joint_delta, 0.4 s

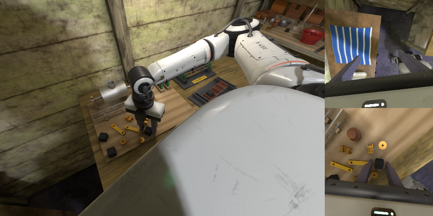R joints 84 56 -102 121 -102 77 134, 370 -224 38, 0 0 -100, -92 -40 0, 45. L joints -34 128 37 86 121 -89 19, 466 398 295, 0 0 -100, 0 -100 0, 128. Torso joints 385. Base. Head -46 50. Camera 124 -55 529, 45 -46 -77, -72 -70 0

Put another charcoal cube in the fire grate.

R501500501500501501505479 B500500500
